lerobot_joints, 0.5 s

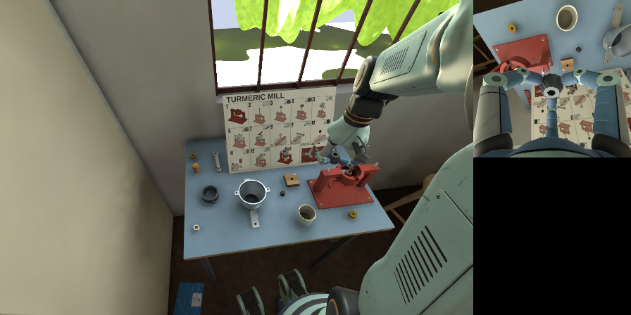R joints 35 0 117 8 54 -75, 301 -206 218, 1 1 -100, 81 59 1, 32, tips 0 -25 132, 20 11 131, -21 12 132. Torso joints 192. Base. Camera 49 183 676, 60 -23 -77, -35 -94 0
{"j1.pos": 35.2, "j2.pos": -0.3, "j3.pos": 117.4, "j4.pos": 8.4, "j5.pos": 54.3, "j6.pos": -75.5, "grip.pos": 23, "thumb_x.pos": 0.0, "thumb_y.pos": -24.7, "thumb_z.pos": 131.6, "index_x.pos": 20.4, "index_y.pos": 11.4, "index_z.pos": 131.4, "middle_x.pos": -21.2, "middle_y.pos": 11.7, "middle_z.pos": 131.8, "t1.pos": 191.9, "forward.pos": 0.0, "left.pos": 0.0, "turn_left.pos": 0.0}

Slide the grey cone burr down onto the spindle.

{"j1.pos": 47.6, "j2.pos": 6.7, "j3.pos": 102.4, "j4.pos": 9.0, "j5.pos": 63.7, "j6.pos": -78.3, "grip.pos": 12, "thumb_x.pos": 0.0, "thumb_y.pos": -20.6, "thumb_z.pos": 129.7, "index_x.pos": 13.6, "index_y.pos": 8.5, "index_z.pos": 127.7, "middle_x.pos": -14.1, "middle_y.pos": 7.0, "middle_z.pos": 127.9, "t1.pos": 191.9, "forward.pos": -0.2, "left.pos": 0.0, "turn_left.pos": 0.0}
